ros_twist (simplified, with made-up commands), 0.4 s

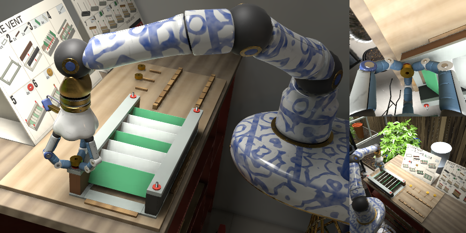R 520 357 83, -1 0 -100, -79 -62 1, 21, tips 0 -20 132, 15 10 132, -14 9 132. Camera 147 1092 707, 19 -84 -51, -96 -28 9

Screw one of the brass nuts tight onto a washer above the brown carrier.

twist: {linear: {x: 0.001, y: 0.000, z: 0.000}, angular: {x: 0.01, y: 0.00, z: 0.99}}
gripper: {position: 0.027}
thumb: {thumb_x: 0.000, thumb_y: -0.015, thumb_z: 0.002}
index: {index_x: 0.012, index_y: 0.008, index_z: 0.002}
middle: {middle_x: -0.012, middle_y: 0.009, middle_z: 0.002}
